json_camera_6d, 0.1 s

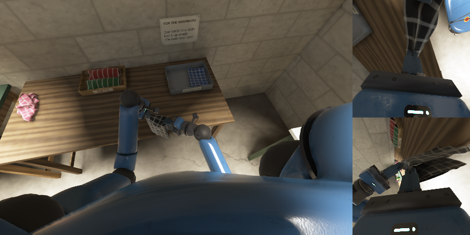R -52 24 737, -74 -19 65, 44 58 68, 3. L -157 -18 763, 12 25 96, -42 89 -18, 2. Base. Camera 884, 0 -48 -88
{"right": {"position": [-0.052, 0.024, 0.737], "rotation": [0.509, -0.788, 0.346, 0.442, 0.584, 0.681], "gripper": 0.003}, "left": {"position": [-0.157, -0.018, 0.763], "rotation": [0.898, 0.385, -0.212, -0.423, 0.888, -0.180], "gripper": 0.002}, "base": [0.000, 0.000, 0.000]}

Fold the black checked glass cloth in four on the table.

{"right": {"position": [-0.050, 0.028, 0.735], "rotation": [0.418, -0.819, 0.394, 0.445, 0.562, 0.697], "gripper": 0.001}, "left": {"position": [-0.161, -0.002, 0.754], "rotation": [0.949, 0.276, -0.152, -0.302, 0.933, -0.194], "gripper": 0.000}, "base": [0.000, 0.000, 0.000]}
